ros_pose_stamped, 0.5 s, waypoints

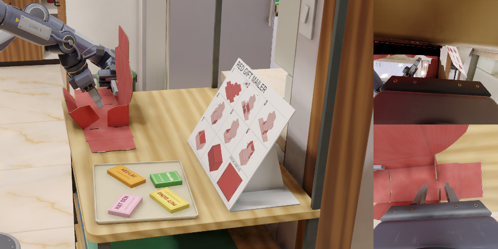R 526 -102 101, 47 7 -88, 5 -100 -6, 45. L 613 106 48, 2 -98 -21, 100 2 -1, 2. Base. Camera 357 -1928 816, 22 89 -40, 97 -23 3
right_pose: {position: {x: 0.5256, y: -0.1018, z: 0.1014}, orientation: {x: -0.969, y: -0.018, z: -0.245, w: 0.033}}
right_gripper: {position: 0.0451}
left_pose: {position: {x: 0.6133, y: 0.1065, z: 0.0479}, orientation: {x: 0.541, y: 0.559, z: -0.442, w: 0.447}}
left_gripper: {position: 0.0025}
base: {forward: 0.0000, left: 0.0000, turn_left: 0.000}

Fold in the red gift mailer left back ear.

right_pose: {position: {x: 0.5179, y: -0.1041, z: 0.1046}, orientation: {x: -0.965, y: -0.023, z: -0.260, w: 0.007}}
right_gripper: {position: 0.0505}
left_pose: {position: {x: 0.6137, y: 0.1065, z: 0.0478}, orientation: {x: 0.542, y: 0.557, z: -0.441, w: 0.449}}
left_gripper: {position: 0.0002}
base: {forward: 0.0000, left: -0.0001, turn_left: 0.000}
